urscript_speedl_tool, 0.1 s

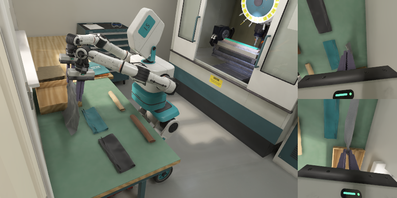R -452 595 1155, -15 98 -9, -85 -17 -50, 10. L -335 596 952, -15 98 -9, -85 -17 -49, 3. Base. Camera 837, 4 51 86, 100 -8 0

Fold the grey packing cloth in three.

speedl(in_tool([-0.003, 0.004, -0.144, -0.10, 0.05, 0.08]), a=5) # right
rq_move(244) # right
speedl(in_tool([0.005, 0.007, -0.144, -0.08, 0.02, -0.01]), a=5) # left
rq_move(255) # left
set_base([0.000, 0.000, 0.00])
